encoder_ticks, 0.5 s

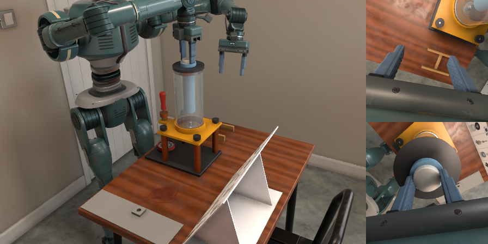R joints 107 -2 -88 77 -74 95 -2, 413 95 437, 0 1 -100, 99 -13 0, 41. L joints 103 63 -100 102 -77 77 -30, 470 274 353, 10 -24 -96, -93 -37 -1, 73. Torso joints 494. Base. Camera 1274 -725 818, -65 59 -47, 69 73 -4
3265,2022,1051,2923,1209,3127,2024,41,3218,2768,907,3213,1175,2919,1702,73,494,0,0,2048

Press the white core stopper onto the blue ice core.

3266,2019,1050,2920,1212,3131,2023,31,3219,2767,907,3212,1177,2921,1702,73,494,0,0,2048
